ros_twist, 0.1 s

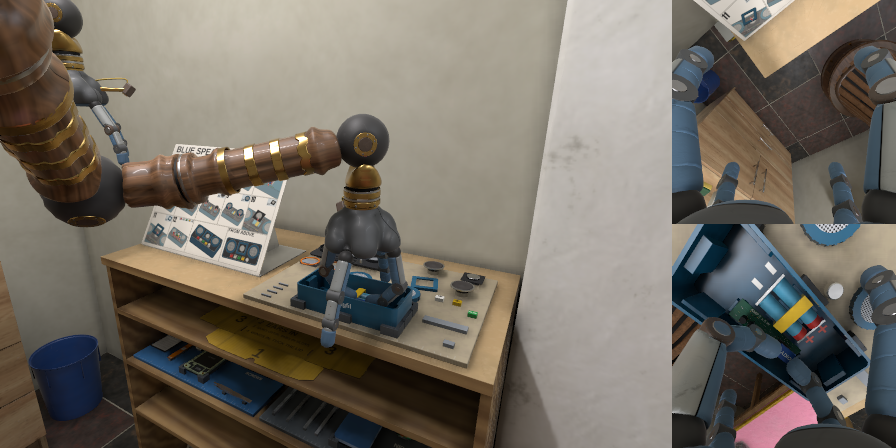R 547 -368 40, 4 -1 -100, -19 -98 0, 17, tips 0 -18 163, 116 0 177, 0 19 163, -117 0 177. L 610 297 262, 0 0 -100, 0 -100 0, 195, tips 0 110 179, 110 0 179, 0 -110 179, -110 0 179. Camera -52 -509 373, 91 29 -29, 30 -95 1

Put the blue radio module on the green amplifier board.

right_twist: {linear: {x: -0.008, y: 0.008, z: -0.047}, angular: {x: 0.00, y: 0.00, z: 0.00}}
right_gripper: {position: 0.002}
right_thumb: {thumb_x: 0.000, thumb_y: 0.000, thumb_z: 0.000}
right_index: {index_x: 0.000, index_y: 0.000, index_z: 0.000}
right_middle: {middle_x: 0.000, middle_y: 0.000, middle_z: 0.000}
right_ring: {ring_x: 0.000, ring_y: 0.000, ring_z: 0.000}
left_twist: {linear: {x: 0.000, y: 0.000, z: 0.000}, angular: {x: 0.00, y: 0.00, z: 0.00}}
left_gripper: {position: 0.195}
left_thumb: {thumb_x: 0.000, thumb_y: 0.000, thumb_z: 0.000}
left_index: {index_x: 0.000, index_y: 0.000, index_z: 0.000}
left_middle: {middle_x: 0.000, middle_y: 0.000, middle_z: 0.000}
left_ring: {ring_x: 0.000, ring_y: 0.000, ring_z: 0.000}
